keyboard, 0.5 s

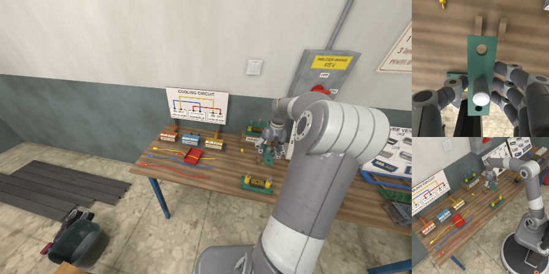R 351 556 554, 3 100 0, 98 -3 -21, 38, tips 0 -32 176, 30 29 178, 0 30 178, -30 30 178. Base. Camera 747, 0 63 78, 100 0 0

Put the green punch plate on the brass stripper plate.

> a20 s38 e36 x15
